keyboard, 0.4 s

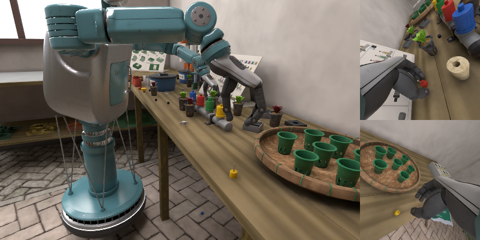R 137 159 458, 0 100 0, 86 0 -51, 28, tips 15 25 124, 24 68 125, 6 68 125. L 172 298 1169, 0 100 0, -70 0 72, 32, tips 15 -24 124, 23 -70 125, 7 -70 125. Base. Camera 1078, 0 34 94, 100 -1 0

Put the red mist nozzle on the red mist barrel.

L> f2 x8 thumb 0 -6 0 index 0 6 0 middle 0 5 0
